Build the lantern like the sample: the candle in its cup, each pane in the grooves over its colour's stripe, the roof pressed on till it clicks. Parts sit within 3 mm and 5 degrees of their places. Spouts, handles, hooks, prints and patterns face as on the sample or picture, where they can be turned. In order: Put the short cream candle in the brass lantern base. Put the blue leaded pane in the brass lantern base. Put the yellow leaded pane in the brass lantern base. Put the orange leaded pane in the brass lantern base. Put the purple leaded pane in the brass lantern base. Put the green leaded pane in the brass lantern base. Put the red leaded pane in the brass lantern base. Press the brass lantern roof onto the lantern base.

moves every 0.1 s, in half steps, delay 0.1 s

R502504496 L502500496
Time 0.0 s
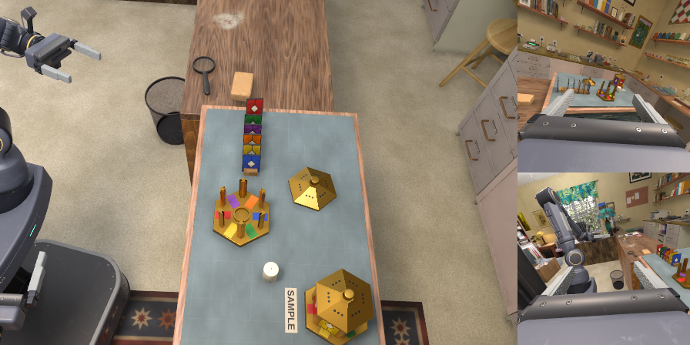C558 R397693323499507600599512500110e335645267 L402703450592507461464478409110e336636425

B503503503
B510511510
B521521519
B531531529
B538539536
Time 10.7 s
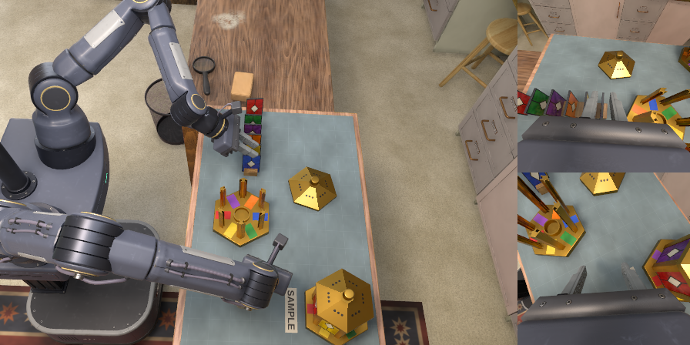C558 R521754340520587546592500460065e439669314 L512746420573568497497500400021e438681486

R438476437500530500500
R438480441500530500500
R453500456500524500500
R471518472500514500500
R486526485
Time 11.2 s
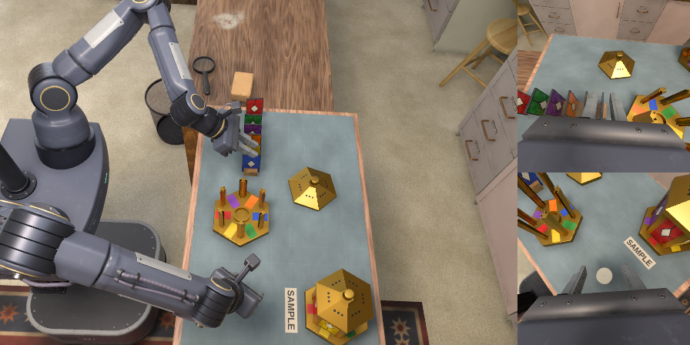C558 R507750326531587539579499439065e424657309 L511745420573568497497500400021e438681486

R494522492500502500500
R496518499
R498512499
hold
hold
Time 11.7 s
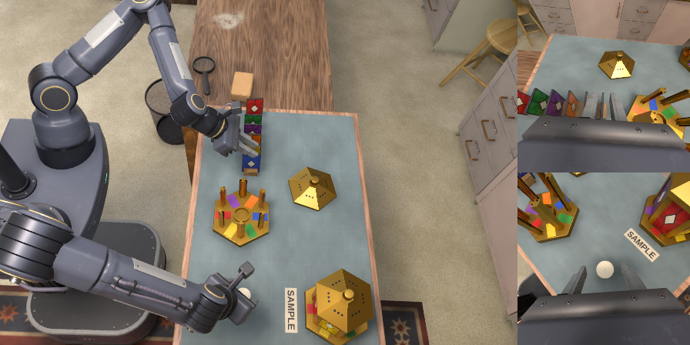C558 R505754325532587538577500437065e424658308 L512745420573568497497500400021e438681486

hold
R501522496502500501490
R501540496
R499546496
R499536498
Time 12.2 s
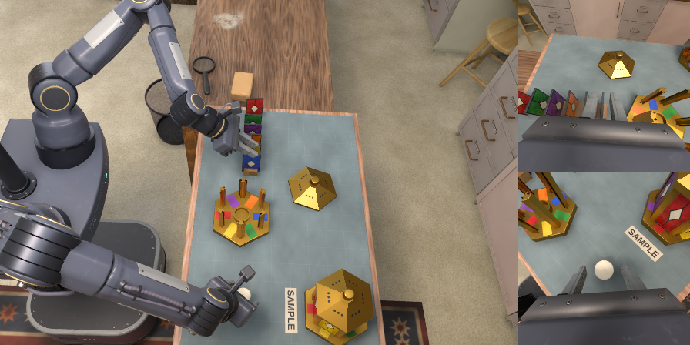C558 R506759325531586539578500437065e426660307 L512745420573568498497500400021e438681486

R499526498
R499518498500500500478
R499512498
hold
R499506498
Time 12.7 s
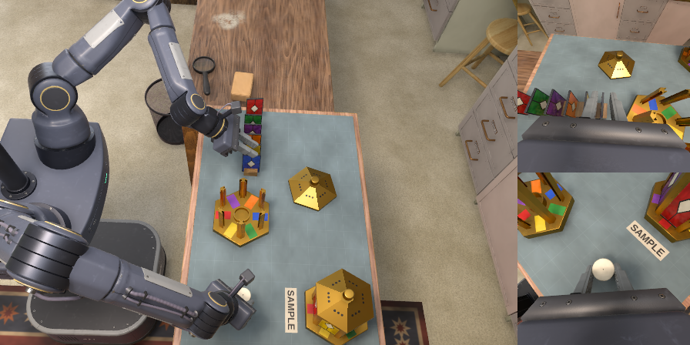C558 R506764325532586539578500437037e428663306 L511745420573568497497500400021e438681486

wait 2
R499492498
R499472498
R499438498
R496412499500498500500
R498394499500496500500
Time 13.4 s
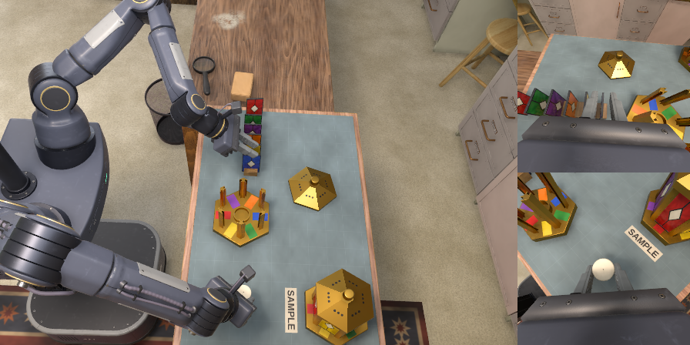C558 R506755324532587539578500437037e426660307 L512746420573568498497500400021e438681486

R496396505500494500500
R498404527500494500500
R496422555500494500500
R496454582500494500500
R495484597502494501500
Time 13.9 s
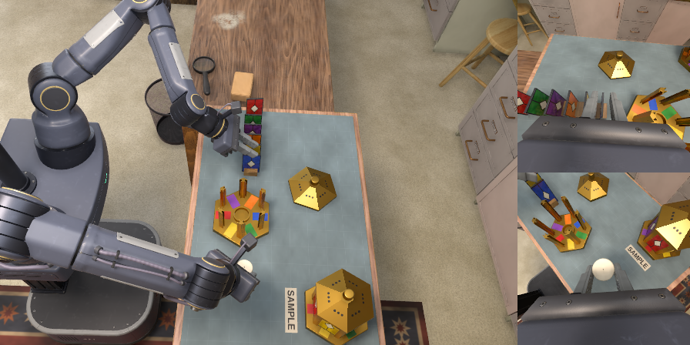C558 R505731333530587540581500441037e417650313 L512745420573568498497500400021e438681486

R494498607502494501500
R494502609500494500500e509492540
R494504609500494500500e512494543
R494504607502494501500
R495504605502494499500
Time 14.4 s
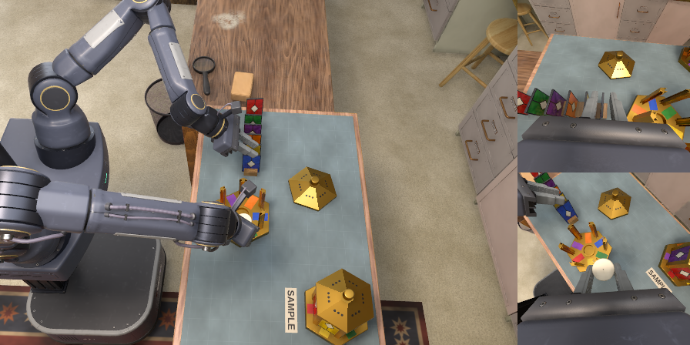C558 R504731361527587542583500445037e417648321 L512745420573568498497500400021e438681486

R494506601
R493522577500496500500
R494540553
R497558524
R498564506
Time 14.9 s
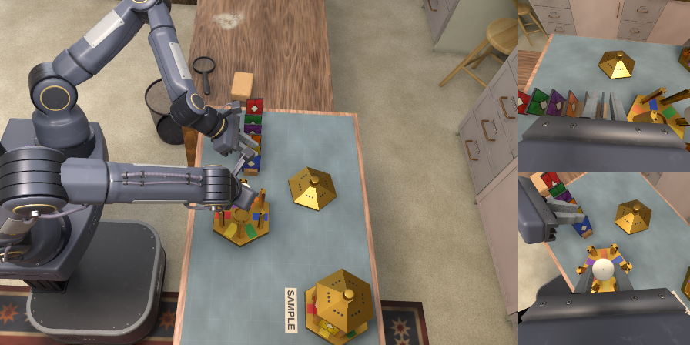C558 R503736382526587543585500448037e422648330 L512745420573568497497500400021e439681486

R499562496
R499556498
R499540498
R497528497
R497516497
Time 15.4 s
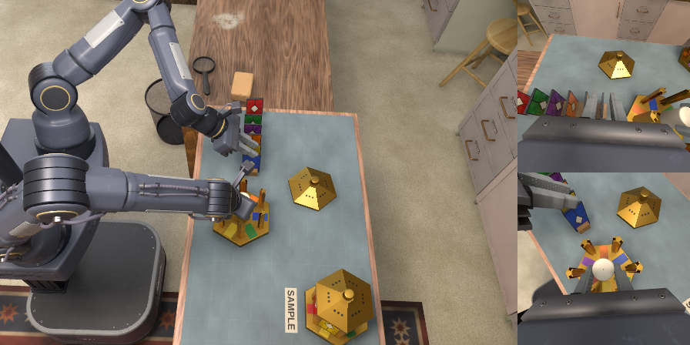C558 R504750382526587543585500448037e429653331 L512745420573568497497500400021e439681486

R497512497
hold
hold
hold
R499512496
R499524496
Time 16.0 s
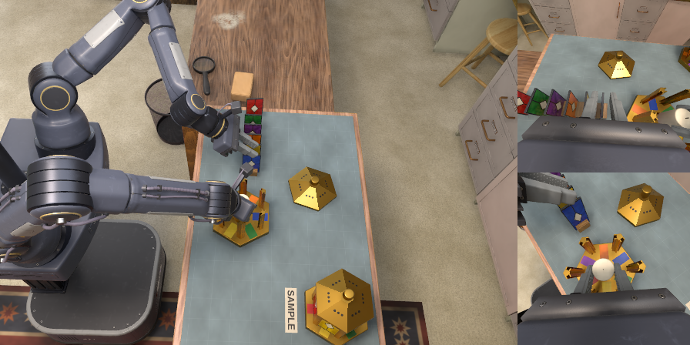C558 R503751382526587543585500448037e430654330 L512745420573568497497500400021e438681486

R499532496
R497530497
R497524497
R497520497
R499514498
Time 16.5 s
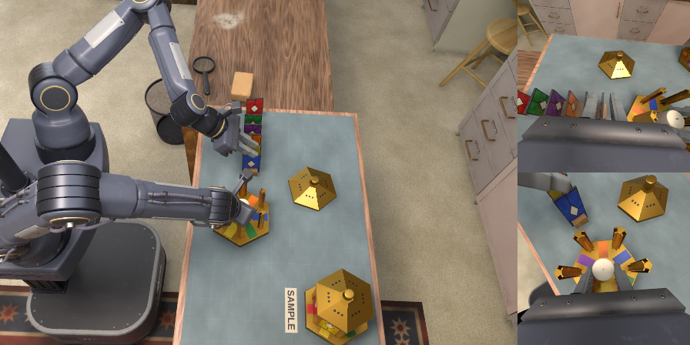C558 R504758382526587543585500448037e433657330 L512745420573568497497500400021e439681486

R499510498
hold
hold
hold
R497500497500500500515
hold
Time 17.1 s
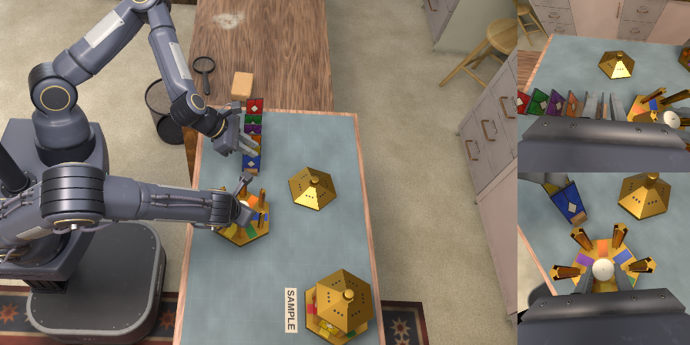C558 R504760382526587543585500448037e434658330 L512745420573568497497500400021e438681486

hold
R499502498
hold
hold
R499494498
R497480497
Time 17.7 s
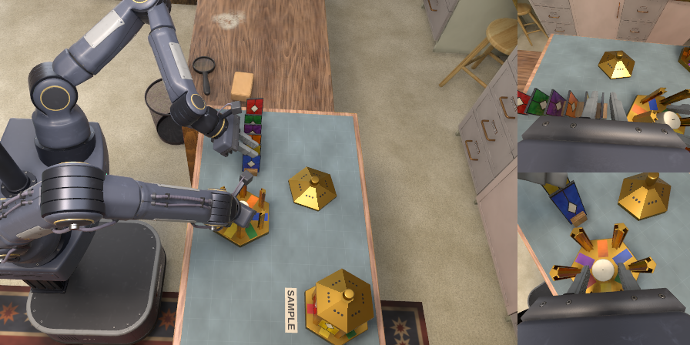C558 R504760382526587543585500448052e434658330 L512745420573568497497500400021e439681486

R497454497
R497424497
R499404496
R500394494
R498408480507494498540
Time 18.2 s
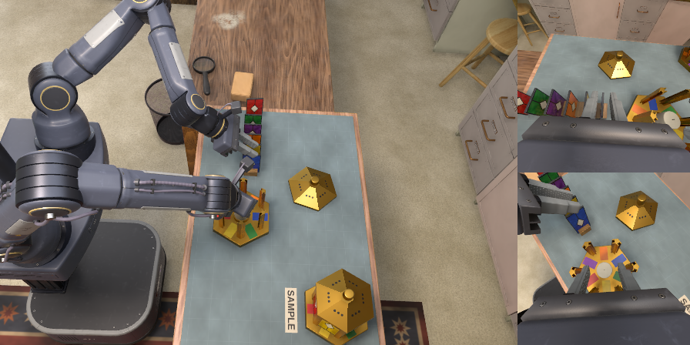C558 R503742382526587543585500448052e426651331 L512745420573568497497500400021e439681486

R496434459519488493540
R494466438528484492540
R492484431532482491540
R492490431533482489540
R492490431533482489540e502528434
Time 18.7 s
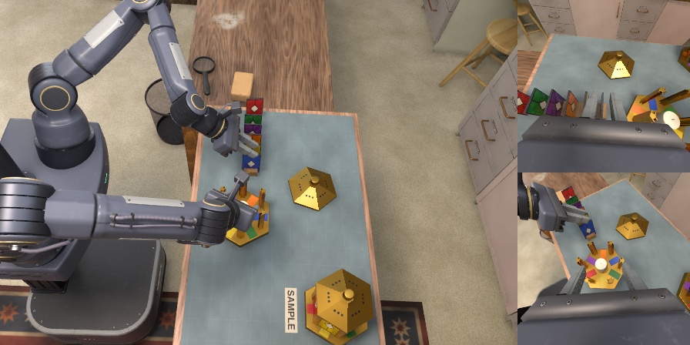C558 R502729370525575562591504459075e419650318 L512745420573568497497500400021e439681486

R492490431533482489528
R492490431533482489500
R490490430533480489500
R490490430531480489500
R491490428531482489500
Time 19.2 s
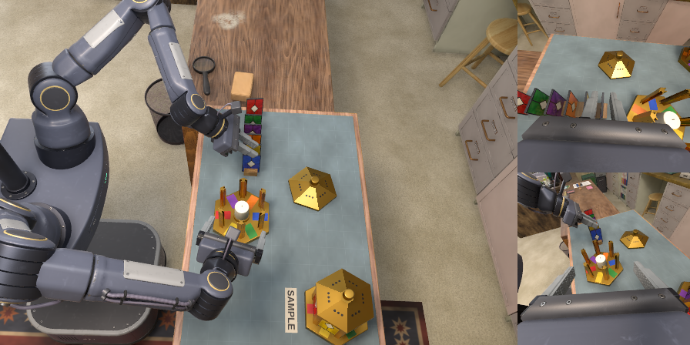C558 R501726352519551584597504476110e420659300 L512745420573568497497500400021e438681486

R491488428532482491500
R491490434530484490500
R492494450523486492500
R495496469514492496500
R496498484507496498500
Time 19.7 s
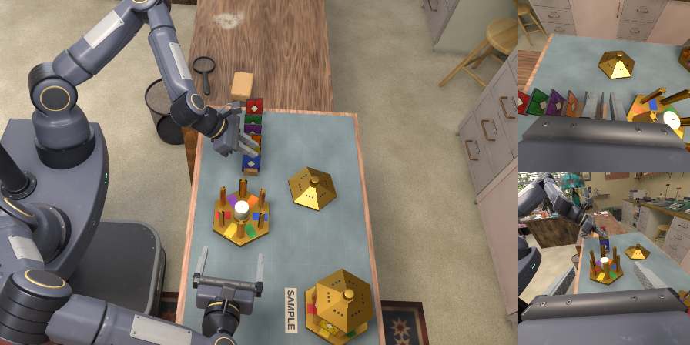C558 R499723337510529595599500490110e423671289 L512745420573568497497500400021e438681486

hold
hold
hold
L499516498
L498530499500498500500
L498536499
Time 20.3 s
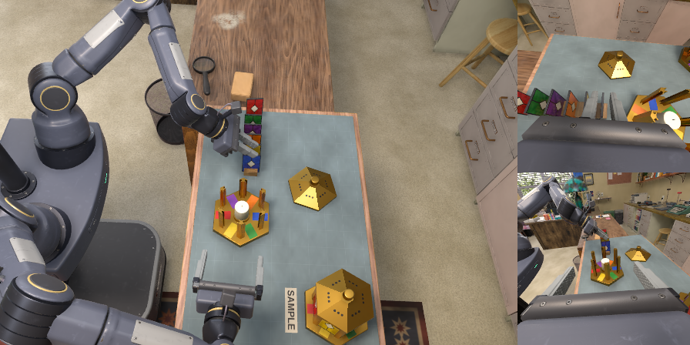C558 R499723336509527596600500490110e424673288 L512746420573568497497500400021e439681486

L499534498500498500478
L499524498
L499514498
hold
hold
